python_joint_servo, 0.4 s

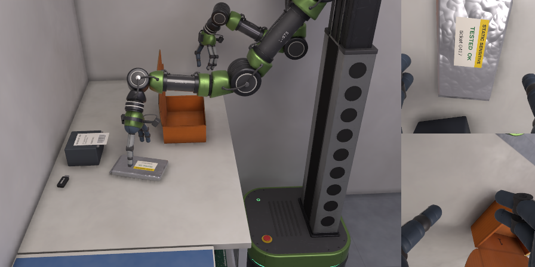R joints 5 -14 133 -15 -88 -130, 416 -239 147, 12 27 -96, -61 78 14, 60, tips 0 -39 145, 12 38 146, -12 38 146. L joints 3 30 67 -38 -85 -108, 664 315 84, -1 0 -100, 26 97 -1, 126, tips 0 72 146, 12 -71 147, -12 -71 147. Torso joints 688. Base. Camera 475 1486 892, -2 -84 -54, -100 3 -2
right.servo_j([0.089, -0.242, 2.325, -0.254, -1.530, -2.268])
right.gripper.move(0.060)
right.move_thumb(0.000, -0.039, 0.145)
right.move_index(0.012, 0.038, 0.146)
right.move_middle(-0.012, 0.038, 0.146)
left.servo_j([0.048, 0.525, 1.171, -0.658, -1.476, -1.892])
left.gripper.move(0.126)
left.move_thumb(0.000, 0.072, 0.146)
left.move_index(0.012, -0.071, 0.147)
left.move_middle(-0.012, -0.071, 0.147)
torso.move(0.688)
base.move(0.000, 0.000, 0.000)

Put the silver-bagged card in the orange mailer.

right.servo_j([-0.020, -0.257, 2.312, -0.346, -1.443, -2.874])
right.move_index(0.012, 0.039, 0.146)
left.servo_j([0.047, 0.525, 1.170, -0.661, -1.473, -1.893])
left.move_thumb(0.000, 0.072, 0.145)
